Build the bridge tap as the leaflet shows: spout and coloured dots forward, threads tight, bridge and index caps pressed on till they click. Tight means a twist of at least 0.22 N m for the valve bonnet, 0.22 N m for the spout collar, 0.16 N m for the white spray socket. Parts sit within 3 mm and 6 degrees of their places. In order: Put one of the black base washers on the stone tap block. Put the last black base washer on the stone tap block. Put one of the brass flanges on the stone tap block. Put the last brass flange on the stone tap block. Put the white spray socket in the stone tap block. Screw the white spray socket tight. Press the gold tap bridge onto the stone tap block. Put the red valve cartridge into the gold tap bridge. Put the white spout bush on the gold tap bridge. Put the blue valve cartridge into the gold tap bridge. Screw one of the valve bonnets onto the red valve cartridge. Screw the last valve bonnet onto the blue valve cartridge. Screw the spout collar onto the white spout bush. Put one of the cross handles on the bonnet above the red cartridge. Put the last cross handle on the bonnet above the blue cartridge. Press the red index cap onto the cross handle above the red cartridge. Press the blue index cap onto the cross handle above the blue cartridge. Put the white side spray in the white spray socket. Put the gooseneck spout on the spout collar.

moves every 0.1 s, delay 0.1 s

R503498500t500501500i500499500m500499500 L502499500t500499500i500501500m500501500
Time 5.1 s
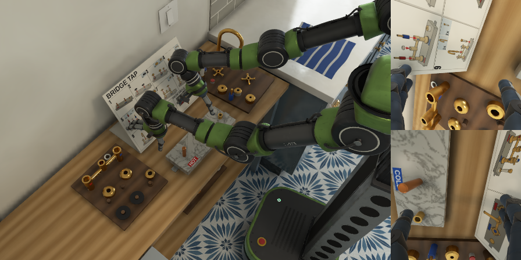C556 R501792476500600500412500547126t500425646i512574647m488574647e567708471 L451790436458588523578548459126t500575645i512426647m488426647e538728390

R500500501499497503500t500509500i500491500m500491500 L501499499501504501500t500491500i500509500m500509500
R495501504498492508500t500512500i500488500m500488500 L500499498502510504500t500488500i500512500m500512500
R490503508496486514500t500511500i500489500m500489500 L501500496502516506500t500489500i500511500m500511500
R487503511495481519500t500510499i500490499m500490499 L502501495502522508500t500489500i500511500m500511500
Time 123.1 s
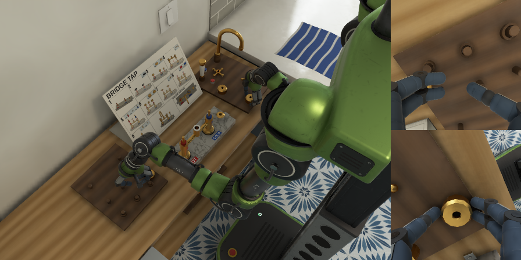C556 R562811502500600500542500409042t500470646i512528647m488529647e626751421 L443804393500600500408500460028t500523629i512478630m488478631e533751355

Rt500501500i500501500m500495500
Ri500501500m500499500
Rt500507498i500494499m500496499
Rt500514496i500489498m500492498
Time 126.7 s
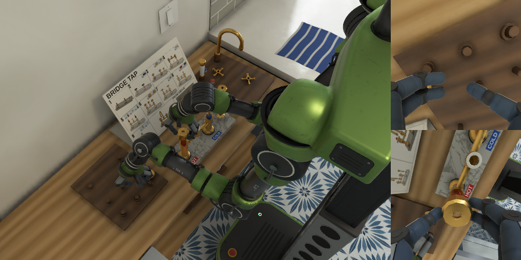C556 R488770427500600500598500479037t500473645i512527647m488527646e585747429 L443804393500600500408500460028t500523629i512478630m488478631e533751355

R501501500
R502503501 L501499500
R502504501
R502505500
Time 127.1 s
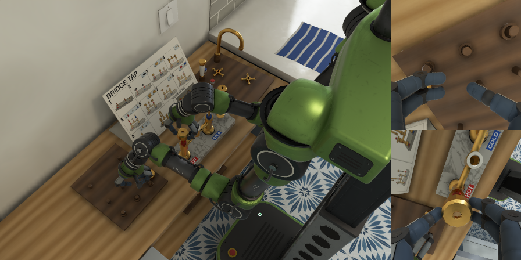C556 R488771427500600500598500479037t500473645i512527647m488527646e586747429 L443804393500600500408500460028t500523629i512478630m488478631e533751355

R501506500
R501509500
R502515500
R502521500
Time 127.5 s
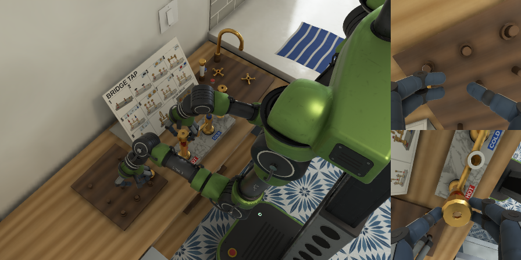C556 R488774427500600500598500479037t500473645i512527647m488527646e587747429 L443804393500600500408500460028t500523629i512478630m488478631e533751355

R502525500t500515496i500486496
R502525500
R502521500
R501516500499503500500
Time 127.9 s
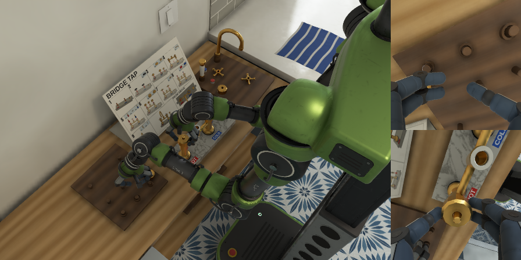C556 R488784427500600500598500479037t500473645i512527647m488526646e589748429 L443804393500600500408500460028t500523629i512478630m488478631e533751355

R501508500499516500500
R501503500500531500500
R501501500500541500500
R501501501500545500500
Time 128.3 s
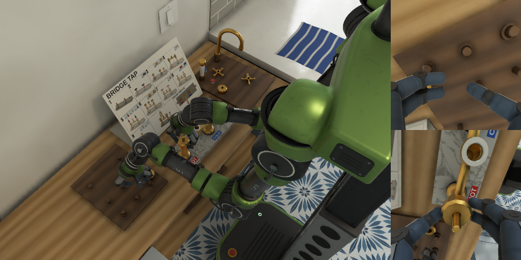C556 R488785427500600499588499452037t500473645i512527646m488526646e587747428 L443804393500600500408500460028t500523629i512478630m488478631e533751355

R501500500500546500500
R501500500501544500500
R501500500501532501500
hold
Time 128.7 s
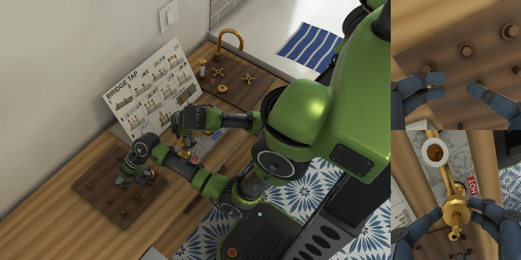C556 R488785427500600500554500416037t500473645i512527646m488526646e582745426 L443804393500600500408500460028t500523629i512478630m488478631e533751355

hold
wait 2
R501501500t500511497i500490497m500491498
R500503499t500504499i500496499m500497499
R495503497t500499500i500501500m500501500
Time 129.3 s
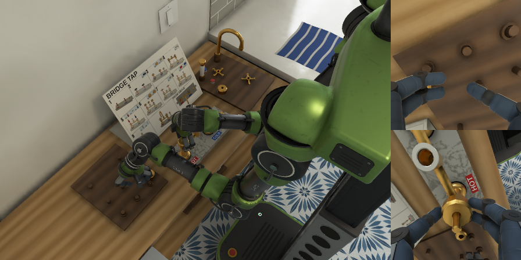C556 R488785427500600500550500413037t500473645i512527646m488526646e581745426 L443804393500600500408500460028t500523629i512478630m488478631e533751355

R489502494t500498500i500502500m500502500
R484501491500500500500t500497500i500503500m500504500
R485499490t500497500
R497499489
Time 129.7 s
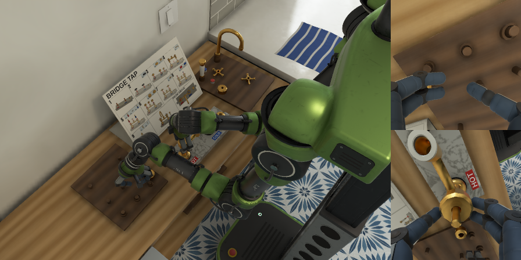C556 R483786425500600500550500413044t500469645i512531646m488530646e577743424 L443804393500600500408500460028t500523629i512478630m488478631e533751355

R513499490i500501500
R523499497t500499500m500501500
R526499506t500499500
R528500510
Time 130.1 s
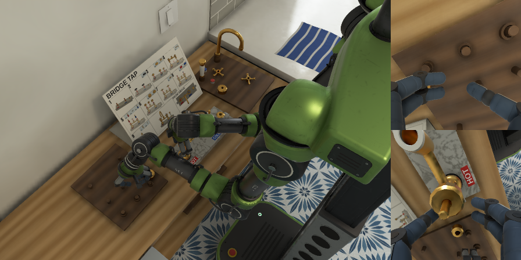C556 R487786423499600500550501414052t500462646i512531646m488531646e581745424 L443804393500600500408500460028t500523629i512478630m488478631e533751355

R529500510
R521500514t500509500
R508500519t500511499
R493500520t500509499
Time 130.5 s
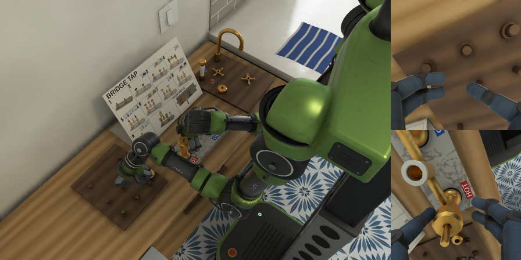C556 R494786428499600500550500413049t500465646i512531646m488531646e587747427 L443804393500600500408500460028t500523629i512478630m488478631e533751355

R482500516t500501500m500501501
R477500506t500498500 L500500501500501500500
R476499496
R475499492t500498500m500491499
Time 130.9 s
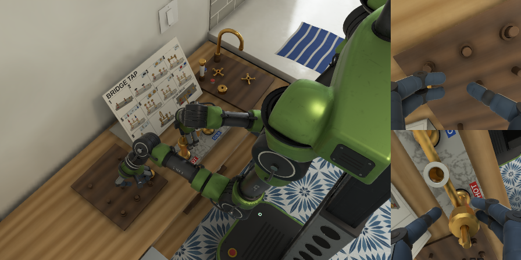C556 R489786432500600500550500414051t500468645i512532646m488542647e581745427 L443804393500600500408500461028t500523629i512478630m488478631e533751355

R475499491i500497500m500487499
R482499486i500491500m500488499
R493499481i500485499m500492499
R509500480i500484499m500499500
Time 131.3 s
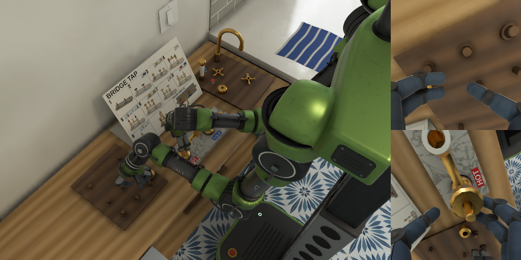C556 R481786426500600500550500413048t500467645i512536647m488529646e575742425 L443804393500600500408500461028t500523629i512478630m488478631e533751355

R520499484i500489498m500503500
R526499494i500499500
R526499504i500503500
R527500509i500505501
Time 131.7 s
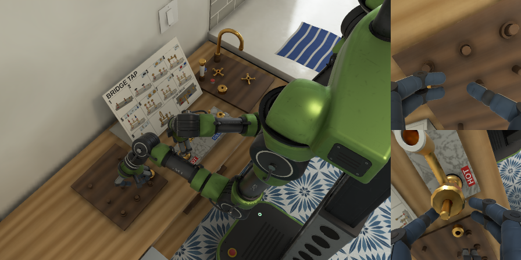C556 R487786423499600500550501413049t500463646i512528646m488531646e581745424 L443804393500600500408500461028t500523629i512478630m488478631e533751355

R528500510 L501499500
R520500514t500510499
R509500519t500511499
R493500520t500509499
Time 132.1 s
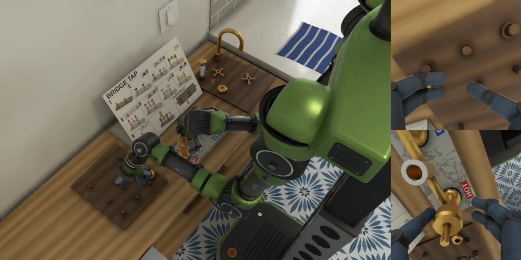C556 R494786427499600500550500413050t500465645i512532647m488532646e587747427 L443804393500600500408500461028t500523629i512478630m488478631e533751355

R483500517t500502500
R477500506t500498500
R476499496t500497501
R474499492m500491500
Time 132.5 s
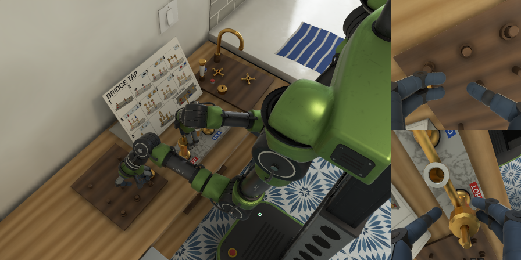C556 R489786432500600500550500414051t500469645i512532647m488541647e581745427 L443804393500600500408500461028t500523629i512478630m488478631e533751355

R475499491m500488499
R482500486i500491499m500488499
R494500481i500485499m500492499
R509499480i500484498m500499500
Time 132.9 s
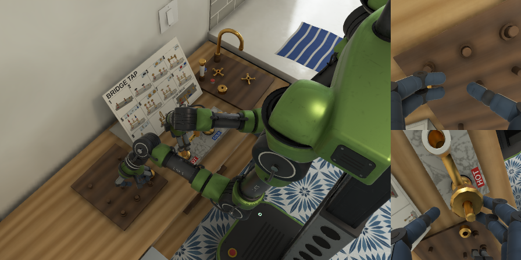C556 R481786426500600500550500413049t500467646i512537647m488529646e575742425 L443804393500600500408500461028t500523629i512478630m488478631e533751355

R520499484i500488499m500503501
R526499494i500499500
R526499504i500503501
R527499509i500505501m500501500
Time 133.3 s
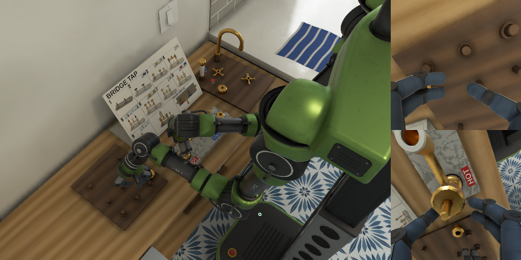C556 R488786423499600500550501414052t500461646i512529646m488532647e581745424 L443804393500600500408500461028t500523629i512478630m488478631e533751355

R528500510t500506499
R520500514t500510499i500502500
R508500519t500511499
R493499520t500509499
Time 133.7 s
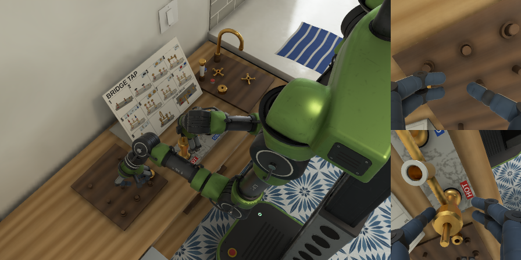C556 R494786428499600500550500413049t500465646i512532647m488532647e587747427 L443804393500600500408500461028t500523629i512478630m488478631e533751355

R483500517t500501500
R477500506t500498500
R476500496t500497500
R475499491m500491499
